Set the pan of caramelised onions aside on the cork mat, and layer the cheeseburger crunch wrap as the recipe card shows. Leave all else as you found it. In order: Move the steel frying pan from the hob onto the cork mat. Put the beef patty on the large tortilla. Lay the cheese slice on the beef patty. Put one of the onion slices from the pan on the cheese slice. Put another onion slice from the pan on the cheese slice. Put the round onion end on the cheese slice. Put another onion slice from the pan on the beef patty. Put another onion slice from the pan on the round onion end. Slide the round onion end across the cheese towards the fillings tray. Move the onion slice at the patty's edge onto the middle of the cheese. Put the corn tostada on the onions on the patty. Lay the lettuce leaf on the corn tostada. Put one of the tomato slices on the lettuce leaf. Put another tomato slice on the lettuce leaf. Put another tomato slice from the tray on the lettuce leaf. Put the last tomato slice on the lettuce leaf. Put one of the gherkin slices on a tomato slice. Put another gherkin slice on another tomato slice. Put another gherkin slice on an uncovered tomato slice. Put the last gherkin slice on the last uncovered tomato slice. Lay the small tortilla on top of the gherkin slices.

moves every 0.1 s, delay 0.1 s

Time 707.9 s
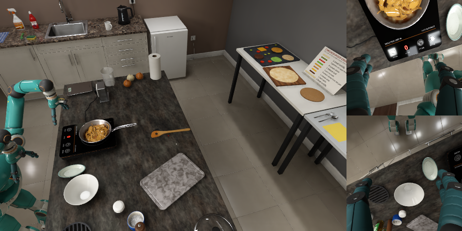C543 R314738408500600500511500599126t500425646i512574647m488574647e290704342 L318744511499600500488500401126t500575645i512426647m488426647e251711532

hold
R499497500e505503501 L499497500e502501503
R498490500500500499500e512505502 L499490500500500499500e504500508
R498482501e514502504 L498482500e505494510
R498475500500500499500e511496507 L498475501500500499500e504486507
R498472500e506491508 L498473501e501480503
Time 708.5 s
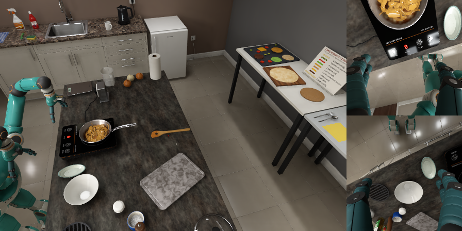C543 R313730408502600500511500599126t500425646i512574647m488574647e295704343 L317736511501600500488501401126t500575645i512426647m488426647e253709535

R498474500500500499500e500485507 L498475500e498477500
R499478500e495481504 L498478500500500499500e495475499
R499481500e492480502 L499480500e493474498
R499480500e490479503 L500480500e493471496
R500480500e489479504 L500480500e492468493
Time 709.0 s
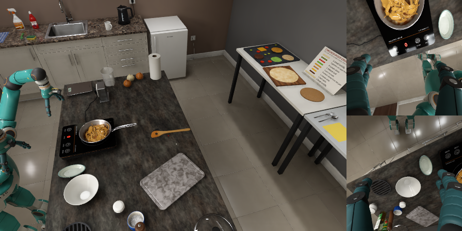C543 R312716408503600500512500599126t500425646i512574647m488574647e292694346 L316723511502600500488501401126t500575645i512426647m488426647e250694534

R501482500e487480504 L501482499e491466490
R503487500e485482505 L502486499500500501500e492466486
R505494500500500501500e486487505 L505493499e495470485
R507503499500500502500e495497503 L507502499500500502500
R505505499500500502500 L505506500
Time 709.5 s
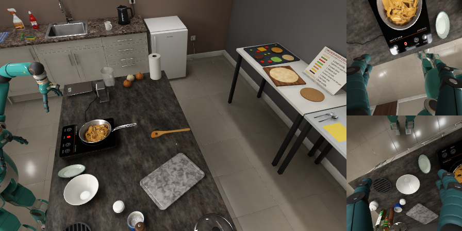C543 R313710408501600500511500599126t500425646i512574647m488574647e285686348 L317716511500600500488500401126t500575645i512426647m488426647e247678527

R504504499
R499495501
hold
hold
hold
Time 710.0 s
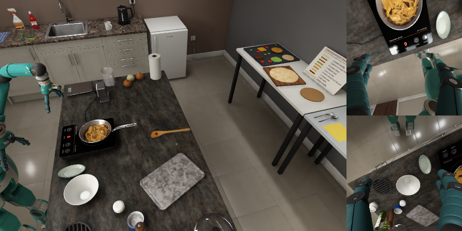C543 R314711408500600500512500599126t500425646i512574647m488574647e286687348 L317717511499600500488500401126t500575645i512426647m488426647e248679527

hold
hold
hold
hold
hold
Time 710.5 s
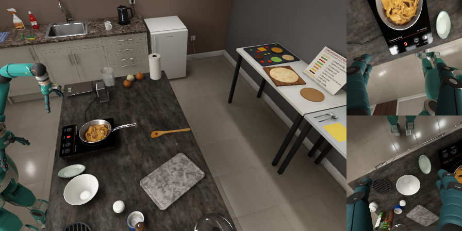C543 R314711408500600500512500599126t500425646i512574647m488574647e286687348 L318717511499600500488500401126t500575645i512426647m488426647e248679527

B499502501
B498504504
B497508507
L499499501 B496511509
B495514512
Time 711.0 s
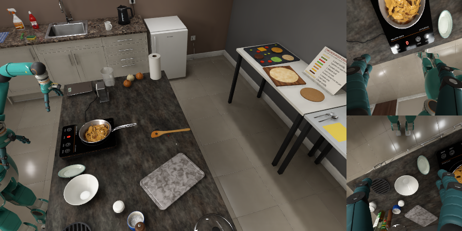C543 R314711412500600500510500600126t500425646i512574647m488574647e286687352 L315717516499600501490500401126t500575645i512426647m488426647e245679531

B494517515
B493520517
B492522519
B490525521
B489527523
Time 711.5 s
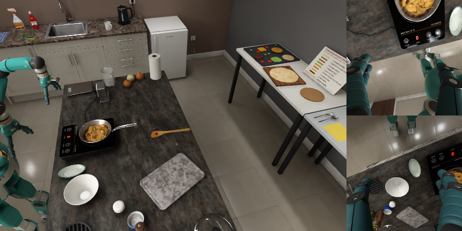C543 R311711428500600500504500600126t500425646i512574647m488574647e287687365 L307717531499600500496500400126t500575645i512426647m488426647e237679541

B489529525
B488531527
B487533528
B487534529
B486536530
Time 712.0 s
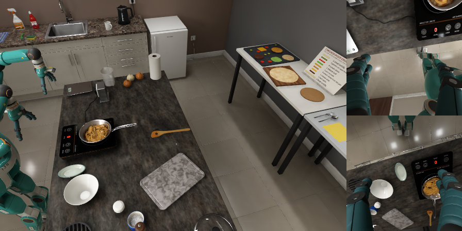C543 R305711455500600500494500600126t500425646i512574647m488574647e287687389 L289717557499600500506500400126t500575645i512426647m488426647e220679559

B486537532
B485537532
B485537532
B485538533
B485538533
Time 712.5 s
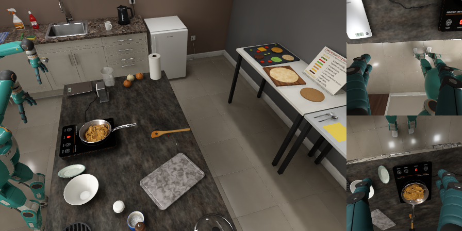C543 R291711490500600500480500598126t500425646i512574647m488574647e283687424 L262717589499600500519500402126t500575645i512426647m488426647e191679583

B485538532
B486537532
B486536531
B486535530
B487534529
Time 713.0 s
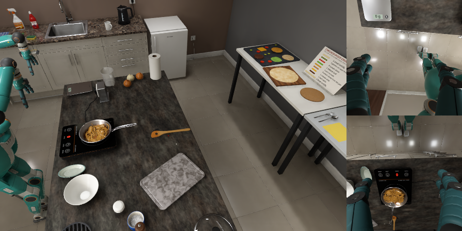C543 R276711519500600500468500595126t500425646i512574647m488574647e275687453 L235717614499600500531500405126t500575645i512426647m488426647e165679599

B488532528
B488531526
B489529524
B490526523
B491523521
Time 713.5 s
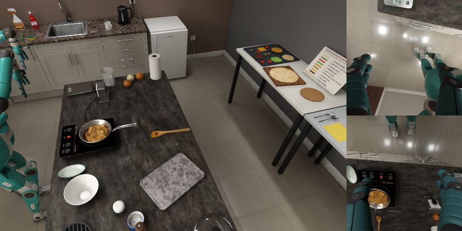C543 R262711539501600500460501592126t500425646i512574647m488574647e268687471 L212717630499600500540500408126t500575645i512426647m488426647e146679608

B492521518
B493519516
B494516514
B495513511
B496510508
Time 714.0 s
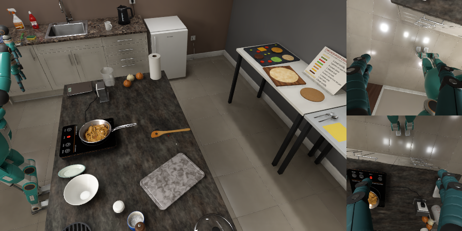C543 R251711553501600500454501589126t500425646i512574647m488574647e261687486 L196717640499600500546500411126t500575645i512426647m488426647e130679614

B498506505
B499503503
B500502502
B502503502
B504505505
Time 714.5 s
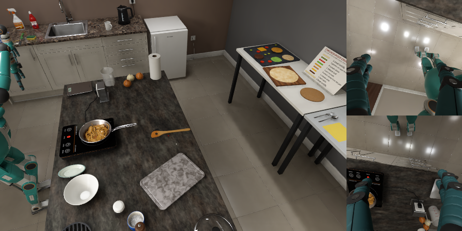C543 R249711556501600500453500588126t500425646i512574647m488574647e260687491 L192717642499600500547500412126t500575645i512426647m488426647e125679616

B507509508
B509512511
B511515514
B513517517
B515520519
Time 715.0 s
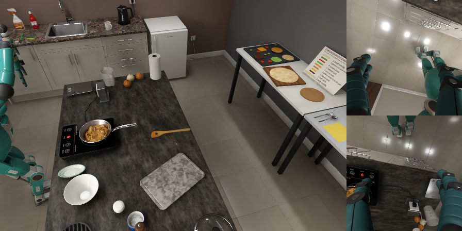C543 R248711567501600500449500586126t500425646i512574647m488574647e261687500 L188717651499600500551500414126t500575645i512426647m488426647e123679621

B517523521
B519525523
B521527525
B522529527
B523531529
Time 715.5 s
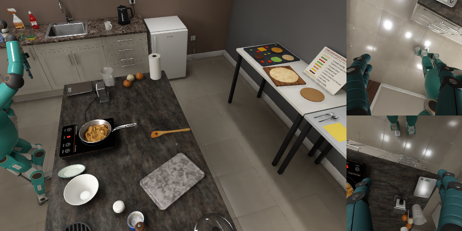C543 R245711591501600500442500581126t500425646i512574647m488574647e264687524 L178717669499600500558500419126t500575645i512426647m488426647e116679633

B524533531
B525535533
B526537534
B527537535
B528538535
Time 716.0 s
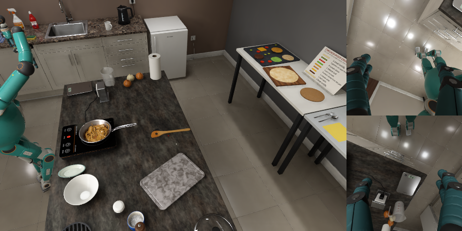C543 R235711627501600500431500572126t500425646i512574647m488574647e263687567 L158717695499600500569500427126t500575645i512426647m488426647e101679652

B529539536
B529539537
B529540537
B529540537
B529539537
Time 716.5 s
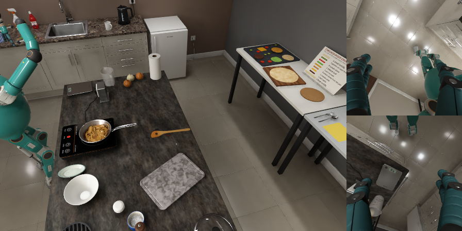C543 R223711659501600500422500563126t500425646i512574647m488574647e259687599 L137717717499600500577500437126t500575645i512426647m488426647e088679665

B529539536
B528539535
B527538535
B527536534
B526535533
